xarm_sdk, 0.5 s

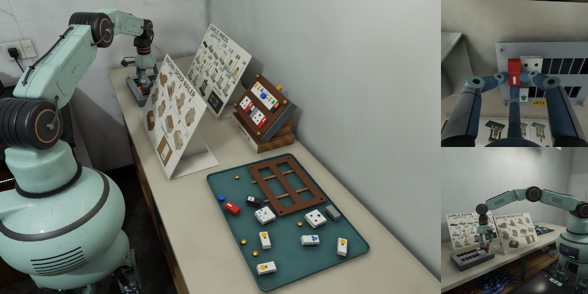R 581 -345 85, -2 5 -100, 92 -39 -4, 19, tips 0 -19 146, 16 9 146, -13 8 145. Base. Camera -752 -238 792, 73 -25 -64, -32 -95 0
arm.set_servo_cartesian([580.5, -345.1, 85.1, -177.7, -2.3, 67.0])
arm.set_gripper_position(115)
arm.move_thumb(0.0, -18.8, 146.2)
arm.move_index(16.0, 9.4, 145.6)
arm.move_middle(-13.3, 7.9, 145.5)
base.move(0.0, 0.0, 0.0)

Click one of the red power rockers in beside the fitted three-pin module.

arm.set_servo_cartesian([580.7, -347.9, 67.7, -175.7, -4.0, 66.5])
arm.set_gripper_position(23)
arm.move_thumb(1.0, -7.5, 141.0)
arm.move_index(4.7, -2.8, 138.5)
arm.move_middle(-11.9, 7.0, 144.9)
base.move(-0.1, 0.0, 0.0)
